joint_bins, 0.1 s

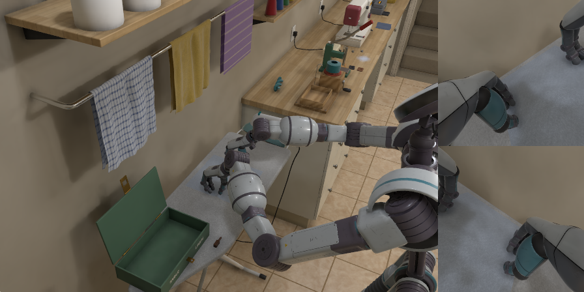R joints 55 42 -49 86 39 -62 33, 802 -291 900, -2 0 -100, 100 3 -2, 24, tips 21 32 153, 29 75 154, 6 78 154. L joints 57 10 -52 80 15 -79 49, 793 -67 900, -2 0 -100, -100 -1 2, 23, tips 21 -33 153, 30 -75 154, 6 -77 154. Torso joints 552. Base. Camera 93 1224 2210, 38 -72 -59, -88 -48 2

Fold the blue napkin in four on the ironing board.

128 128 128 129 128 128 129 37 128 130 128 128 127 128 128 127 128 128 128 128 128 128 128 128 30 128 125 128 128 129 128 128 129 128 128 128 128 128
